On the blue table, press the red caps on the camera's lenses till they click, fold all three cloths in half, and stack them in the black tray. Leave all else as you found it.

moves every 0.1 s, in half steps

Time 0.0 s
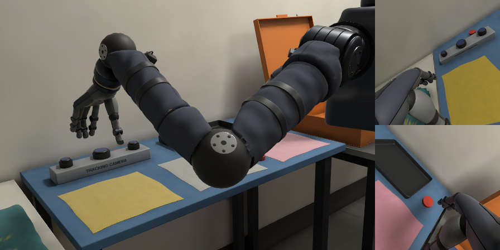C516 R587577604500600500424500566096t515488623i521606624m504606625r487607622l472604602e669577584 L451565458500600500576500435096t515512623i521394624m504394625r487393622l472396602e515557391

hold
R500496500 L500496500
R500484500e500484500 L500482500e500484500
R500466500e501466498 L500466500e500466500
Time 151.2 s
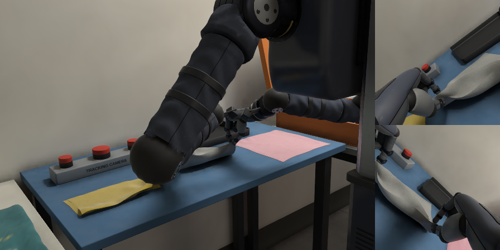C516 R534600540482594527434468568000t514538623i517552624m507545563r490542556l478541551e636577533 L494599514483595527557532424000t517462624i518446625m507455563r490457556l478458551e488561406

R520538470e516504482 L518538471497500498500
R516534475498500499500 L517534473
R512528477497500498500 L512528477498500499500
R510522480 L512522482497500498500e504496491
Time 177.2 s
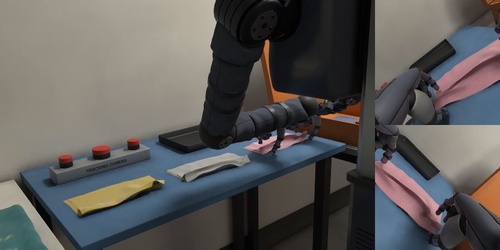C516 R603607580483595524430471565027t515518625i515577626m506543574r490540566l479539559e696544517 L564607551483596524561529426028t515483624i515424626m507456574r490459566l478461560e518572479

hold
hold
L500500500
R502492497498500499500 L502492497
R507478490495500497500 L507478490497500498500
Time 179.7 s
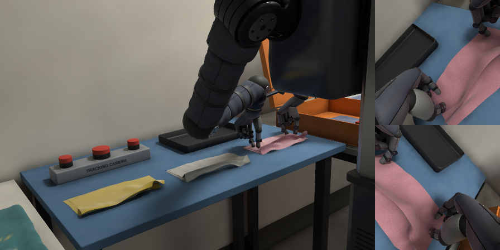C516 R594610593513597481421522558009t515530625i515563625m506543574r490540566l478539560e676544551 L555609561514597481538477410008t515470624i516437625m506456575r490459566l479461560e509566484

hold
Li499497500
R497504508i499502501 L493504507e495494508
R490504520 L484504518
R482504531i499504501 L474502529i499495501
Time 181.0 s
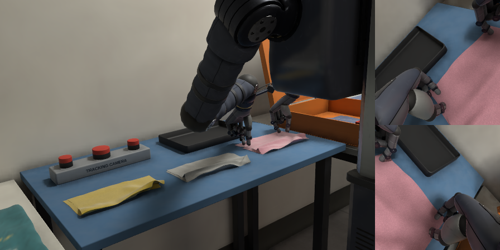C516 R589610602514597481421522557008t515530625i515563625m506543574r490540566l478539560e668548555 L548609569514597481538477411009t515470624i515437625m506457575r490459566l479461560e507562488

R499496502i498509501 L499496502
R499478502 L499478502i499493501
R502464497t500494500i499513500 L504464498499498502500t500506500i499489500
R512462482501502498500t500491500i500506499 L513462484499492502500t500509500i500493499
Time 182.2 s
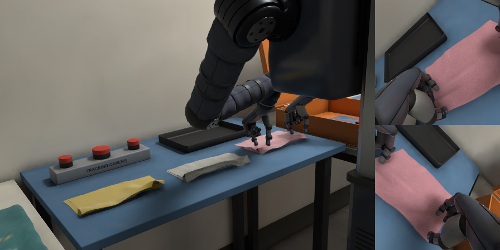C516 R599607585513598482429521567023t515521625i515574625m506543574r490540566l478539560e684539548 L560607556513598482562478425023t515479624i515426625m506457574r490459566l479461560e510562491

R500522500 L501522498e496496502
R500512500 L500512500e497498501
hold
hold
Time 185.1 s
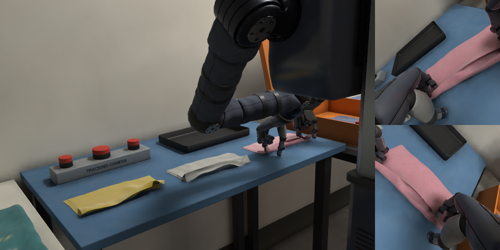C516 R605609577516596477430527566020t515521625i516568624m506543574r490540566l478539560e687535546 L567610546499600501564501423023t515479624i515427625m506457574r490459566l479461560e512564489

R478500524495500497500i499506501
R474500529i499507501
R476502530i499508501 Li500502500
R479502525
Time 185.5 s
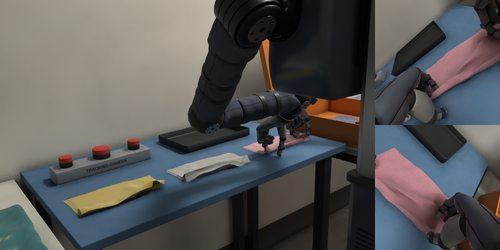C516 R600609583517595475430530565021t515521625i516570625m506543574r490540566l478539560e682541549 L567610546499600500564501423023t515479624i515427625m506457574r490459566l479461560e512564489

R487502513i499508501
R494502506i499509501
Ri499509501
hold
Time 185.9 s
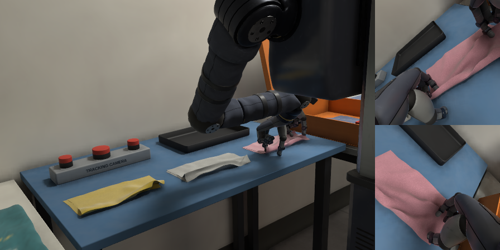C516 R598609584517595475430530565022t515521625i515571625m506543574r490540566l478539560e680542550 L567610546499600501564501423023t515479624i515427625m506457574r490459566l479461560e512564489

R502502501i499509501 Li500502500
R504490498502500501500
R509480494503500502500i499509501
R515484488508500505500i500502500
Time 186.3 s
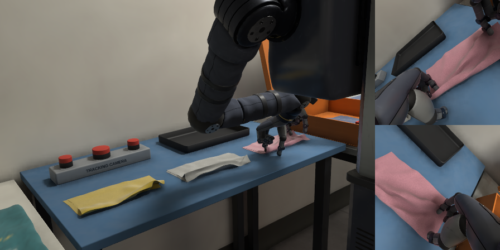C516 R599606584516596477430527566026t515521625i514580626m506543574r490540566l478539560e682540549 L567610546499600500564501423022t515479624i515427625m506457574r490459566l479461560e512564489

R519496486512500508500i501495500
R514508485510500507500i501494500 Li500501501
R508516491507500504500
R506518494505500503500i500497500
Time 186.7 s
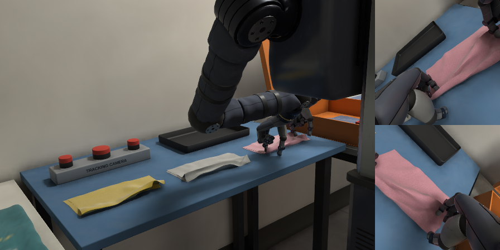C516 R602608581512598484429520568023t515520625i515574626m506543574r490540566l478539560e687536546 L567610546499600501564501423023t515479624i515427626m506457574r490459566l479461560e512564489

R507518493507500504500
R511512486510500507500
R517510478512500508500 Li500501499
R518512476512500508500i500497499 Li500500499
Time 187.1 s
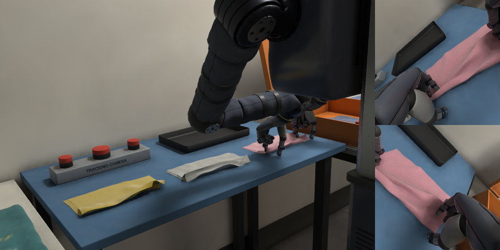C516 R604610579506600493428509569024t515520625i515576626m506543574r490540566l478539560e691533543 L567610546499600501564501423022t515479624i515427626m506457574r490459566l479461560e512564489

R517512478511500509500
R516510479509500508500i501495499
R515508481508500505500e514486485
R508508488
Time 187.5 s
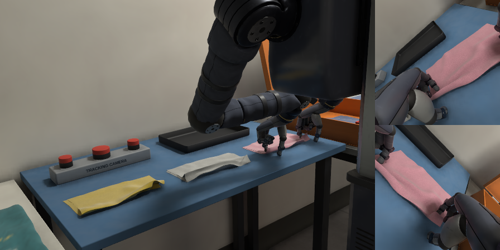C516 R606610575499600501427499569023t515521625i515575625m506543574r490540566l478539560e695529539 L567610546499600500564501423023t515479624i515427625m506457574r490459566l479461560e512564489

Ri501495500
hold
hold
R501506498 L498504499
R500506500t500505500i500494500 L496504502t500496500i500504500
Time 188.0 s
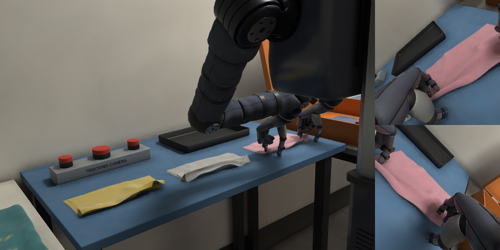C516 R606610575499600501427499569023t515520625i515573625m506543574r490540566l478539560e695529539 L567610546500600500564501423023t515479624i515427625m506457574r490459566l479461560e512564489

R495506504 L494504506t500495500
R491506506t500507499i500494499r500500499 L492504509i500507500
R492506509t502521494i503480494m500500497r500500497l501500498 L491504511t500496500i500503500
R492504509t504536486i506467486l501500497 L491502511t500496500i500503500
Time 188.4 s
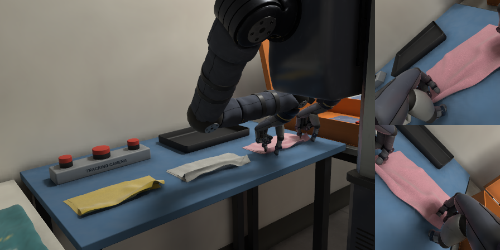C516 R605611577500600500428500569009t515529623i516564624m506543574r490540565l479539559e694531539 L566610548500600500564500423014t515474624i515435625m506457574r490459566l479461560e511563489

R494504506500500500500t505540479i507462479m500500497r500500497 L493502507t500496500i500502501
Rt504531483i506471483m500500497r500500497l501500497 Lt500496500
R500500500m500500497r500500497 Lt500495499i500501500l500500499
Rt504530484i506472484m500500497r500500497l501500498 Lt501481494i502515494m500500497r500500498l500500498
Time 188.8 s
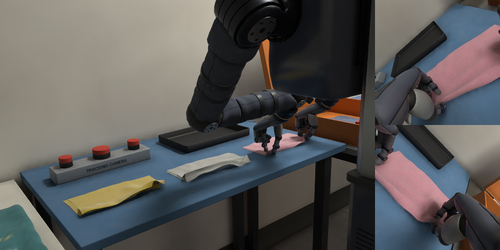C516 R604611577500600500428499569000t516539621i517554622m507543569r490540561l479539556e693532539 L565610548500600500564500423007t515469624i516438625m506457574r490459566l479461560e511563489

Rt503527486i505474486m500500497r500500497l500500498 L497502501500500500500t503471488i505526488r500500497l501500497
Rt503522490i504479490m500500497l500500498 Lt503478491i504521491m500500497
Rt502515495i503485495m500500497r500501497l500500498 L500500500t502486495i502512496m500500497r499500497l501499497
Rt501511497i502490497m500500497l500501498 Lt502489496i502510497m500500497r499500497
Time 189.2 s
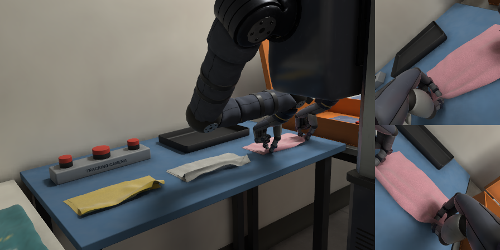C516 R604611577500600500428499569000t516539622i517554623m507543566r490540558l479539553e693532539 L565610548500600500564500423000t516460622i517446622m506456571r490459563l479461557e511563489

Ri501489496 Lt501488496m500500497l500500498
Rt500513496i500489496m500501498r500501499l500501499 Li501511496m500500497r500500497l500500498
Rl500501499 Li501510496m500500497l500500498
Rm500501499r499501499 Lm500500497r500499497l500499498
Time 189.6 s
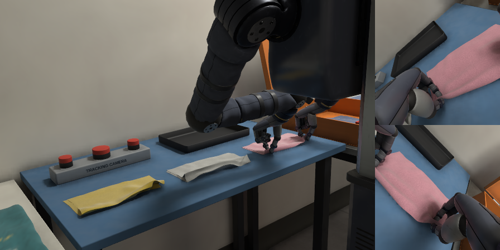C516 R604611577500600500428499569000t516539623i517554624m507544563r490541557l478541551e693532539 L565610548500600500564500423000t515461622i517446623m506456567r490460560l479460554e511563489

Rr499501499l500501499 Lm500500497r500499497l500499498
Rr499502499
R502502501 L500498500m500499498r500499498l500499499
R502490501r500501500 L500488500t501488496l500499499
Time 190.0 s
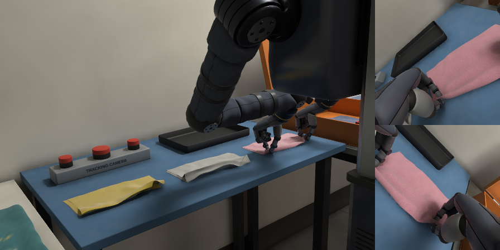C516 R604611577500600500428499569000t516539623i517554624m507545563r490543556l478542551e693532539 L565610548500600500564500423000t515461622i517446623m507456564r490458557l478459552e511563489

R502476501 L501474503r500499499
R498464499 L502462501r500499499
R497456498 L503456499
R497460498 L503462499
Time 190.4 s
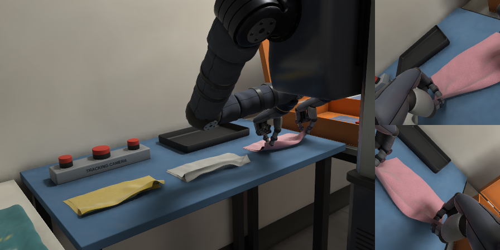C516 R604603577500600501428499569000t516539623i516554624m507545563r490543556l478542551e695526542 L565603549500600500564500423000t515460623i517446623m507455563r490457556l478458551e510562491

R498472499 L500474500
R500486500 L500486500
hold
hold
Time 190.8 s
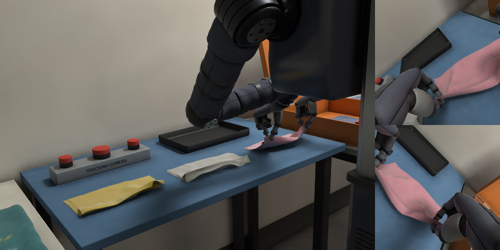C516 R603599577500600500428500569000t516539623i516554624m507545563r490543556l478542551e695522543 L565599549500600500564500423000t515460623i517446623m507455563r490457556l478458551e510561492

hold
hold
R495482508 L493484510e493486510
R487464520 L484464521e488478518
R479444532 L478444531e479462532
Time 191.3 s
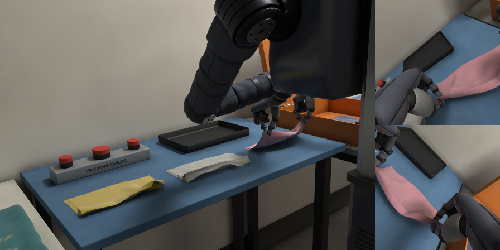C516 R602594580500600500428500569000t516539623i516554624m507545563r490543556l478542551e694521545 L563594552500600500564500423000t515460623i517446623m507455563r490457556l478458551e509558494

R472430539 L469430540e467434548
R465424544 L459424545e455410552
R456428546502500501500 L452430545502500501500e449400546
R445440545505500503500 L443442544505500503500e448412528
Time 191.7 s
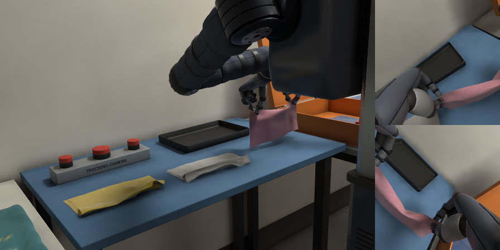C516 R593578590499600501428498569000t516539623i516554624m507545563r490543556l478542551e690525549 L554578562499600502564502423000t515460623i517446623m507455563r490457556l478458551e500541504

R434454543507500504500 L432454542507500504500e455444507
R421470542508500505500 L422470540508500505500e453468488
R412482541512498508500 L412484541510500507500e449476479
R406492539513498509500 L406492539512498508500e448480474
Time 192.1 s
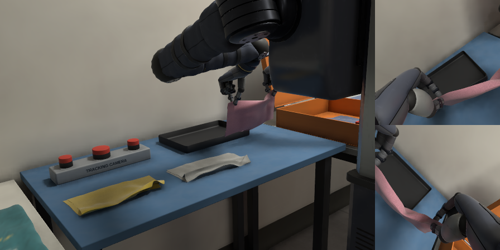C516 R575572600494599508427490568000t516539623i516554624m507545563r490543556l478542551e674541556 L536572571494599508564510423000t515460623i517446623m507455563r490457556l478458551e489531503

R404496538512500510500 L402496537512498508500
R402498537512500510500 L402500537513500509500
R402500537513500509500 L402498537513500509500
R404500538515500510500 L403498535513500509500
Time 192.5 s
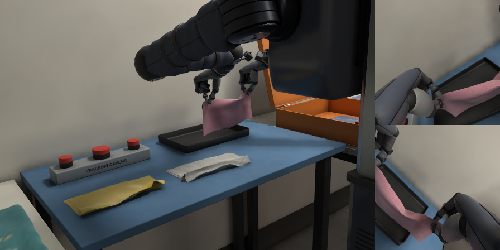C516 R553572608488598517428479566000t516539623i516554624m507545563r490543556l478542551e653552561 L514572579488598517563521425000t515460623i517446623m507455563r490457556l478458551e479528495

R403500540515500510500 L402500537513498509500
R405502541513500509500 L406500539512498510500
R408502543512500510500 L409502541512500510500
R420506546512500510500 L419506545513500509500
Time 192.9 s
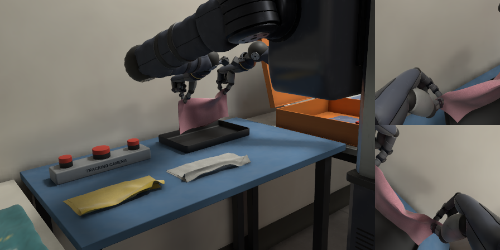C516 R531572618481595526429469563000t516539623i516554624m507545563r490543556l478542551e633555563 L492572589480595526561532428000t515460623i517446623m507455563r490457556l478458551e474528490

R434512550512500510500 L432512549512500508500
R444518557511502509500 L444516554510500507500e513502513
R454522561512502508500 L453520558510500507500e521500523
R465526554510500507500i502488495 L465522551510500507500
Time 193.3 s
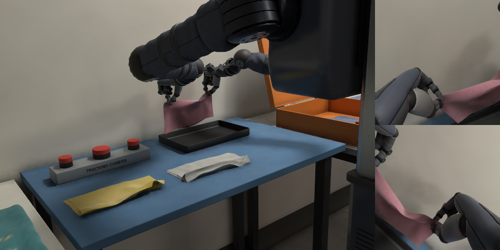C516 R518575630476591533431460561000t516539623i516555624m507545563r490543556l478542551e619554564 L480575601476591532560541431000t515460623i517446623m507455563r490457556l478458551e476528492

R477530540507500507500 L475526539508500505500
R490534520 L490532520
R502538504 L502536504
R510538492 L509538489
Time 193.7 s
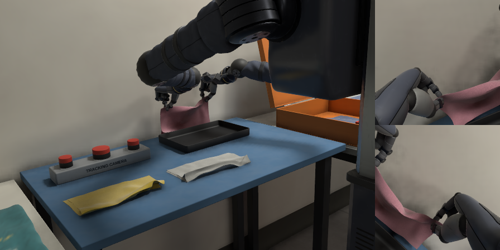C516 R516583634474590535432457560000t516539623i516555624m507545563r490543556l478542551e615554563 L477583604474590535559543432000t515460623i517446623m507455563r490457556l478458551e480532495

R516538482500500500500 L516536482
R523536472497500498500 L523536472497500498500
R527534465495502497500e532516487 L526532464495500497500e493512486
R527532462493502496500e532516487 L528530461494500494500e489510484
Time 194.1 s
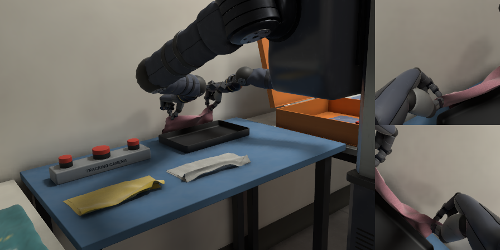C516 R521591627476591533432460561000t516539623i516554624m507545563r490543556l478542551e620559560 L482590598476591533560541431000t515460623i517446623m507455563r490457556l478458551e480536492

R528530461494500494500 L528530461494500494500e492514483
R529530462494500494500 L528532461493500496500e495516482
R529530462493500496500 L528532461493500496500e495514485
R528532464492500495500 L529530462492500495500
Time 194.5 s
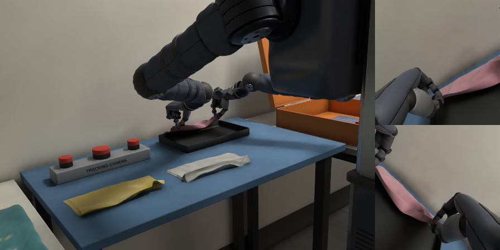C516 R528597618479594529430465563000t516539623i516554624m507545563r490543556l478542551e627563556 L489597589479594528561535429000t515460623i517446623m507455563r490457556l478458551e478539488

R527532462492500495500 L529530462492500495500
R527530462492500495500 L527530462492500495500
R526528464492498495500 L526528464492500495500
R523524465492498495500 L524524466492500495500
